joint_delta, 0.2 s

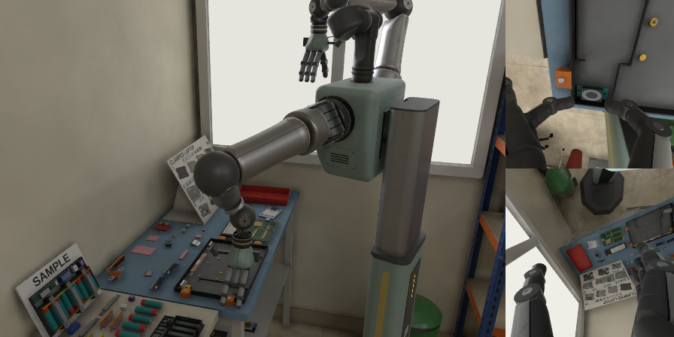R joints 0 147 59 121 -84 73 70, 292 -179 604, 0 0 -100, 0 100 0, 126, tips 0 -75 145, 23 74 147, 0 74 147, -23 74 147. L joints 61 80 -108 131 -61 -35 -116, 234 372 28, -3 9 -99, 33 -94 -10, 38, tips 0 29 129, 23 -102 129, 0 -27 131, -23 -102 129. Torso joints 816. Base. Camera -398 1215 790, 54 -77 -34, -82 -57 0

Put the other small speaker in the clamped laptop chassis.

R499500499499500499499500 L513471518481467523586503t500502500i500500500m500499500r500500499 B500500500
